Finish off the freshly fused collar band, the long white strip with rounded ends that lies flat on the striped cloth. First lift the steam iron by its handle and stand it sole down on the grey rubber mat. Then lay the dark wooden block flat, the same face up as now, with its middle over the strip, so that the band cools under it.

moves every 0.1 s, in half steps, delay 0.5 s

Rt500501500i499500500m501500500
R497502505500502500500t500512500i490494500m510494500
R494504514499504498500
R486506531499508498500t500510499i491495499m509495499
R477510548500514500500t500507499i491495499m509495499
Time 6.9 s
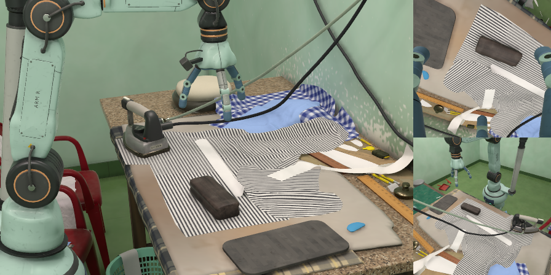C522 R503633623499600500475500597142t500418647i571541647m429541647e416574614

R470514567500520500500t500506500i490495500m510495500
R463518581502526499500t500505500i490494500m510494500
R458520591502528499500t500506500i489494500m511494500
R458520591502528499500t500507500i490494500m510494500
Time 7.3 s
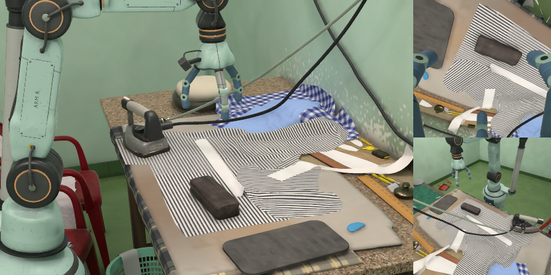C522 R501634626500600500478500598123t500430647i560535647m440535647e415574614

R458520591502528501500t500508500i490494500m510494500
R458520591502528501500t500509500i496497500m504497500
R458520593502528501500t500509500i496497500m504497500
R458522593502528501500t500509500i496498500m504498500
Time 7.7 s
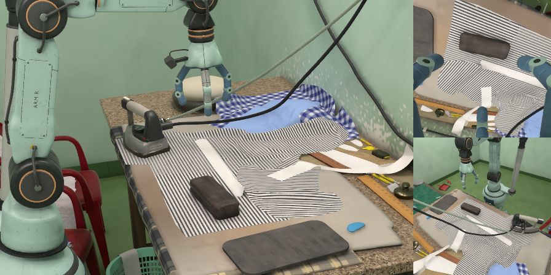C522 R493638643500600499496501600100t500438646i548528647m452528647e411573613

R459522595502528501500t500501500i498499500m502499500
R459520595502528501500t500509499i487493497m513493497
R456520594502528501500t500505500i499499500m501499500
R458522593502528501500
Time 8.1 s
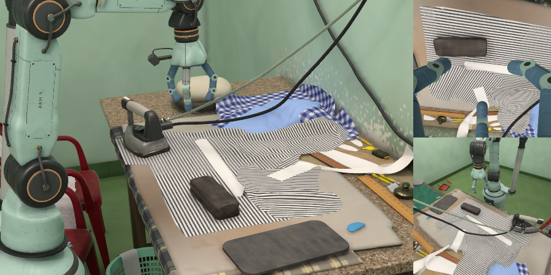C522 R484642663500600499517501599080t500449646i540523647m460523647e413574613

R458522593502526501500
R458520593502526501500
R460520591502528501500
R458522593502528501500
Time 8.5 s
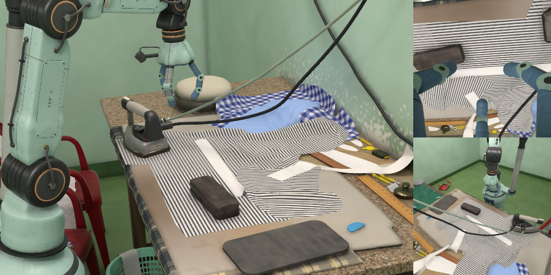C522 R475647684500600499538501593062t500458646i532518645m468518645e418575619

R458522593502528499500
R458520591502528499500
R458520591502528501500
R460520593502528501500
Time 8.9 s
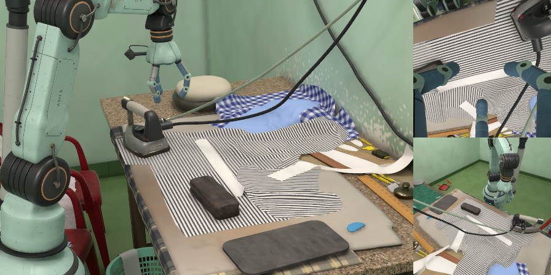C522 R466651704500600499556501583068t500458646i536521647m464521647e422578629

R462520586502526501500
R467516572502520501500
R475512551501516502500
R484508532500510500500
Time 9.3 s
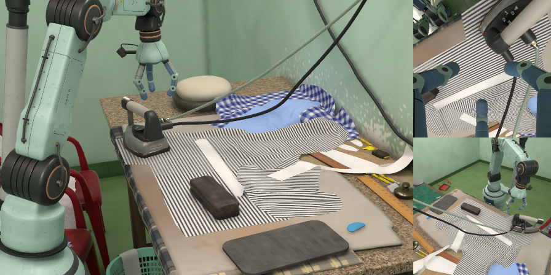C522 R457656724500600499572500569068t500458646i536521647m464521647e424583644

R493504519502504499500
R498500507502502499500
hold
hold
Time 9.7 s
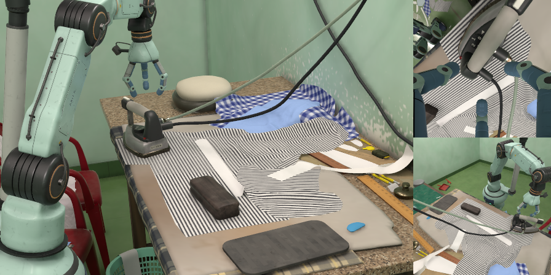C522 R449659740500600499583501556068t500458646i536521647m464521647e424590657

R500502500
R498508501
R498518499
R496536499
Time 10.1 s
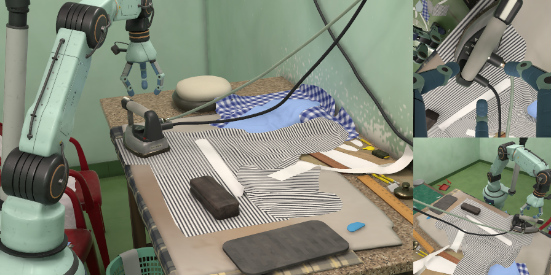C522 R448660742500600500584500554068t500458646i536521647m464521647e424591659

R494552500
R494560502
R498560501
R500550500
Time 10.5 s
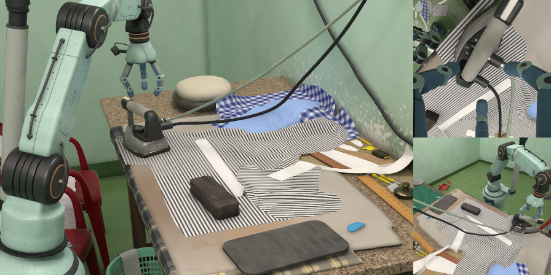C522 R448662742500600500584500554068t500458646i536521647m464521647e424591659

R498538499
R498530499
R498522499
hold
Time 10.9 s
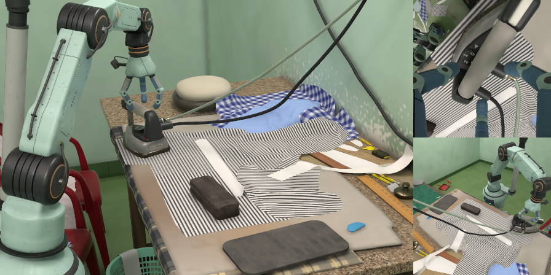C522 R447674742500600500584500554068t500458646i536521647m464521647e425592660

hold
hold
R500500500t500512500i490494500m510494500
hold
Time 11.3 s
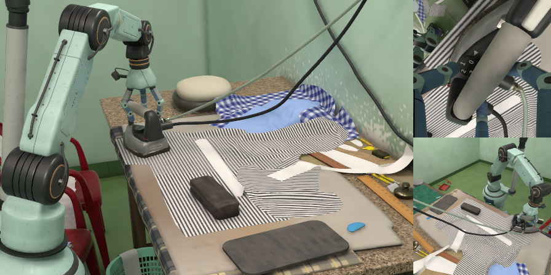C522 R447681742500600500584500554068t500458646i536521647m464521647e425593661

Rt500512500i489494500m511494500
Rt500512500i489494500m511494500
Rt500512500i489494500m511494500
Rt500512500i489494500m511494500
Rt500511500i489494500m511494500
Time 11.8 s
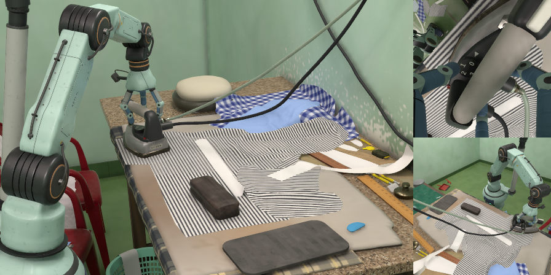C522 R446681742500600500584500554057t500464647i532518647m468518647e425593661

Rt500507497i490494495m510495495
Rt500516490i479487485m521487485
Rt500525482i471482474m529482474
Rt500525484
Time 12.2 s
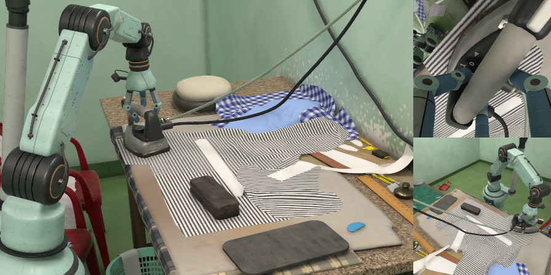C522 R446681742500600500584500554027t500480647i519511647m481511647e425593661

Rt500524485m522484480
Rt500523485
hold
R500488500
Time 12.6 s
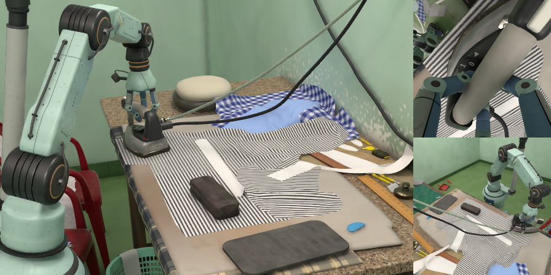C522 R446682742500600500584500554006t500485645i506507642m494507642e425593661

R500482500
R499466498
R499446498
R499434498
R499422498
R499428498
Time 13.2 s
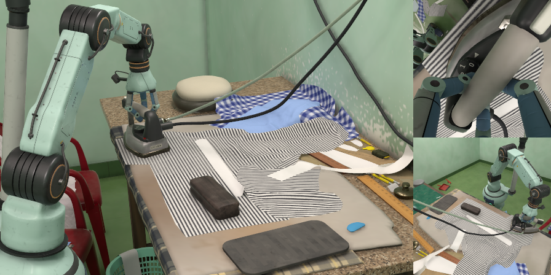C522 R447682742500600500584500554004t500487644i505506641m495506641e425593661

R497450497
R497472497
Rt500520487i479488482
R499486498
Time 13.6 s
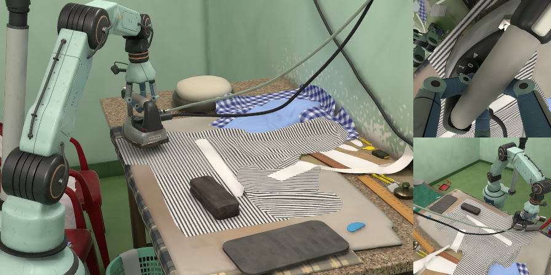C522 R447671742500600500584500554001t500488643i505505640m495504641e424591659

hold
hold
hold
hold
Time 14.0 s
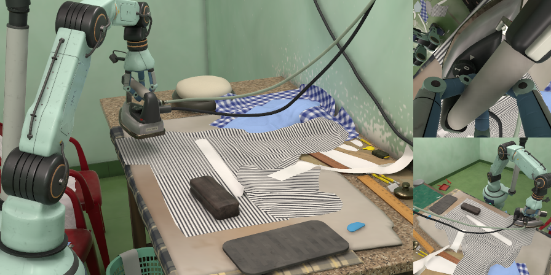C522 R447666742500600500584500554000t500489643i504503640m495503640e424591658

hold
hold
hold
hold
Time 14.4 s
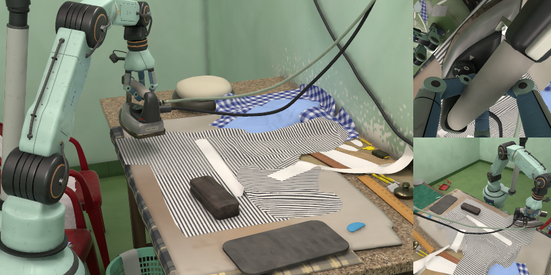C522 R447666742500600500584500554000t500489643i504503640m495503640e424591658

R505484488500498500500
R512484476500494500500
R525480455498488501500
R536476437498484501500
R546474422500482500500
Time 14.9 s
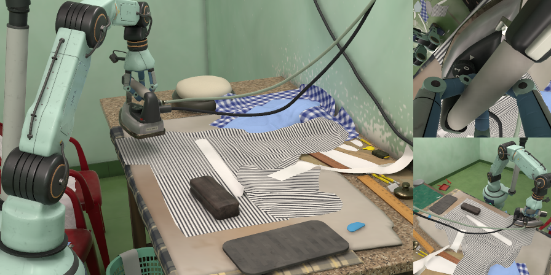C522 R447666742500600500584500554000t500489643i504503640m495503640e424591658

R553476412500478500500
R556478407498476501500
R556482407498476499500
R556484407498476499500
